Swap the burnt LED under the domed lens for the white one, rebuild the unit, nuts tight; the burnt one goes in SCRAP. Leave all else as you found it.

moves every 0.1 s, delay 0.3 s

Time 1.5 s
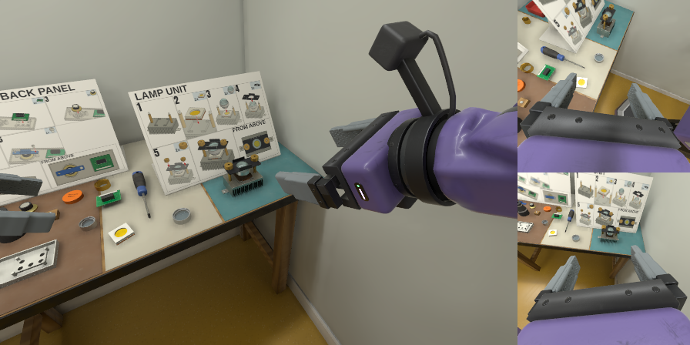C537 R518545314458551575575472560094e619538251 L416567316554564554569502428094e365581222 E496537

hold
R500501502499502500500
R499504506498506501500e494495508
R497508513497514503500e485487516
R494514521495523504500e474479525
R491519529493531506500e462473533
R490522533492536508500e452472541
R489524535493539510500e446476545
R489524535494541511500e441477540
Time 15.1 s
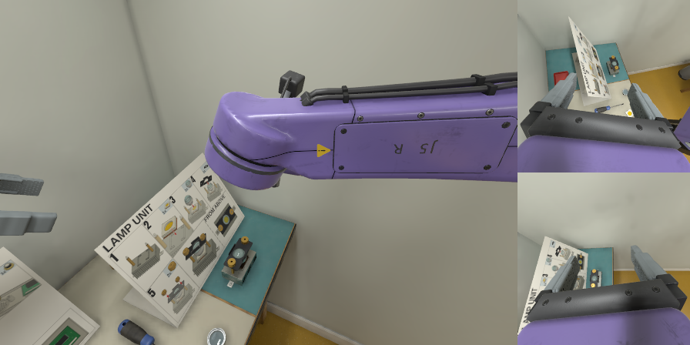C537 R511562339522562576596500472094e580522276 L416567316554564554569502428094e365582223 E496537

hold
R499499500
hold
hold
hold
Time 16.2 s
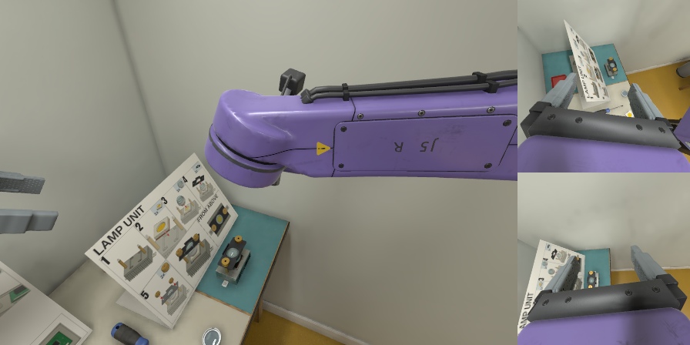C539 R514561339524562575595500469094e581521274 L420566319556564552567502426094e365581227 E498539

hold
hold
hold
hold
hold
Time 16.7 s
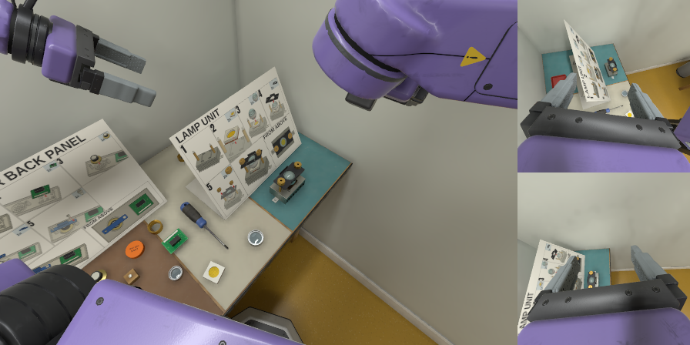C556 R551555331548562562579500439094e592515247 L455560344571564530538502407094e373575276 E517555

hold
hold
L495501504500498500468
L489504509500496500500
L477508520500491500500
L466511529499487500500
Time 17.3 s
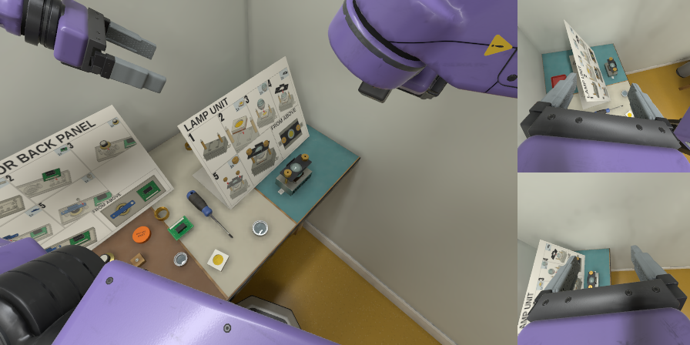C556 R552555330549562562578500438094e592515246 L456560345571564530537502407079e374575278 E518556

L456514537499483500500
L451516541499481500500
L450517542499480500500
L452516540499481500500
L461513532500485500500
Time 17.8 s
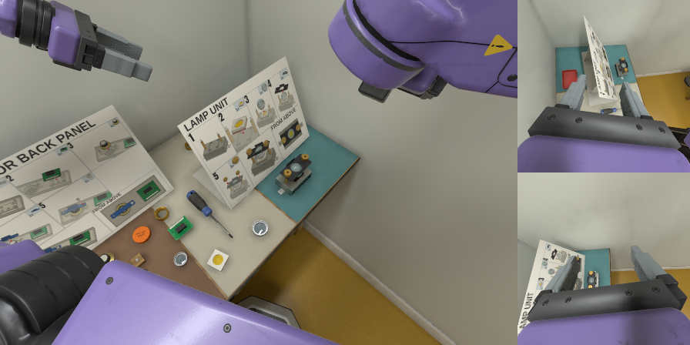C556 R552555330549562562578500438094e592515246 L444564356565564540552501415062e373578275 E518556

L471509523500489500500
L483506514500493500500
hold
hold
hold
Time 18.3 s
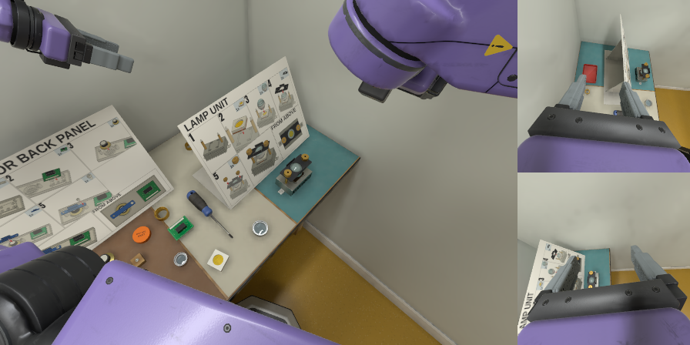C556 R552555330549562562578500438094e592515246 L429569368557564551567500426062e373579274 E518556

hold
L507504498499504501472
L516509495498509503500
L532518491495519507500
L547526487493528510500
L558532484492535513500
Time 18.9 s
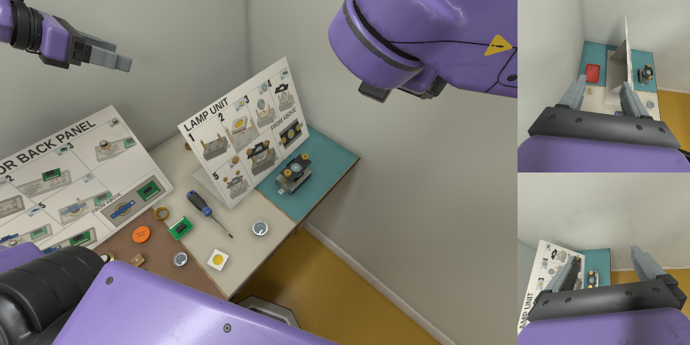C556 R552555330549562562578500438094e592515246 L429570369556565551567500426041e373578274 E518556

L563536482493538515500
L564538481494540516500
L564538481496540516500
L563538482498541517500
L562538483500541517500
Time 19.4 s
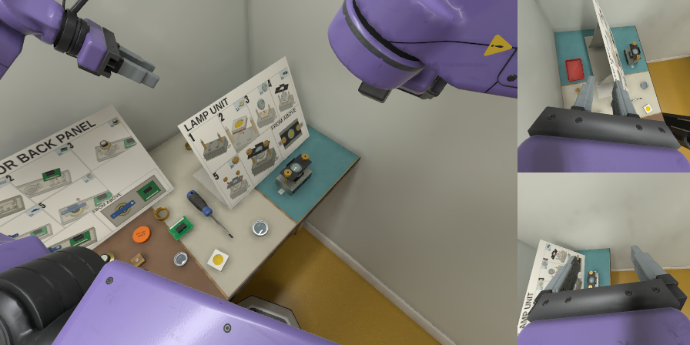C556 R552555330549562562578500438094e592515246 L448581363560577522533501406034e377569286 E518556

L562538483502541517500e545473550
L562538484503541517500e551477549
L562537485505541516500e556482547
L562537487507540516500e561483543
L562537488510540514500
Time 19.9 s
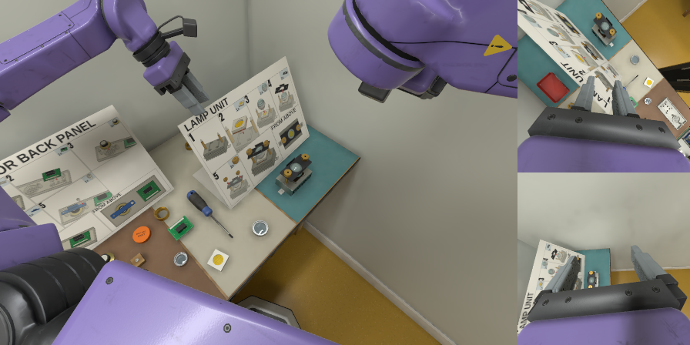C556 R552555330549562562578500438094e592515246 L473596357543590491478501402034e392557305 E518556

L562537489511540513500
L562536490513541512500
L561536490514540511500
L557536492514537509500
L551536494513533506500
